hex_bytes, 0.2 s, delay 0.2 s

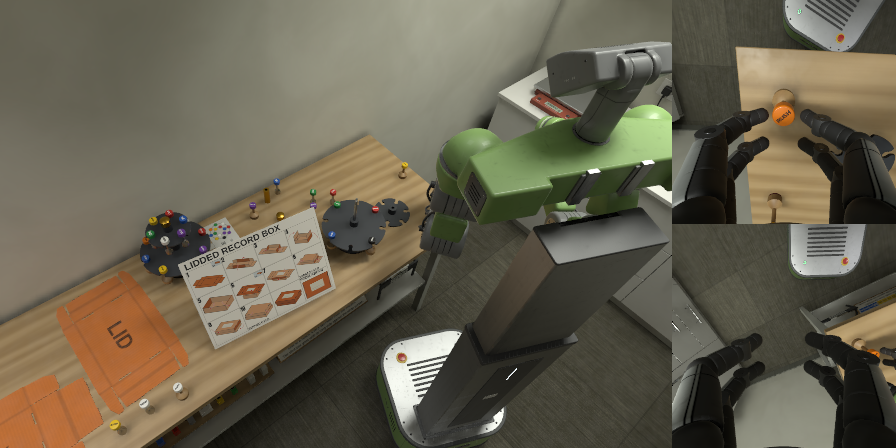R 681 1134 1059, 0 100 0, -97 0 -24, 46, tips 18 -31 146, 18 31 147, -18 31 147, -18 -31 147. L 446 1256 1101, 0 100 0, -77 0 -63, 34, tips 18 25 146, 18 -25 146, -18 -25 146, -18 25 147. Base. Camera 1324, 3 79 61, 100 -4 0

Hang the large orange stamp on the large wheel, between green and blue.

800800800800800800A27800800800800800800800800800800800800800800800800800800EA88007A48008008598008008588018007A6801800800800
